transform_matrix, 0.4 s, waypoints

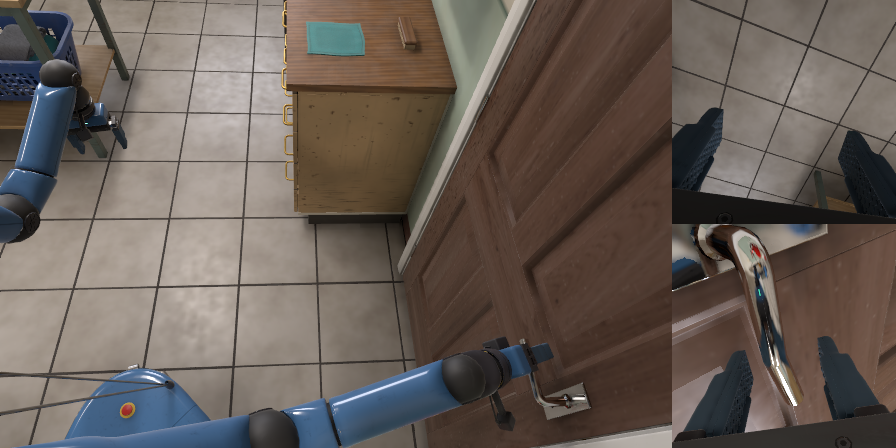R 753 -602 1016, 77 -41 -48, -35 35 -87, 54. L 506 496 936, 4 2 -100, -82 58 -2, 94. Camera 298 -421 1828, 43 30 -85, 66 -74 7
right matrix: -0.526 -0.350 0.775 0.753 -0.841 0.353 -0.411 -0.602 -0.129 -0.868 -0.480 1.016; gripper: 0.054
left matrix: -0.577 -0.816 0.035 0.506 -0.816 0.578 0.021 0.496 -0.038 -0.016 -0.999 0.936; gripper: 0.094

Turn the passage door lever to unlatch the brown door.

right matrix: -0.526 -0.351 0.775 0.753 -0.841 0.353 -0.411 -0.602 -0.129 -0.867 -0.480 1.016; gripper: 0.000
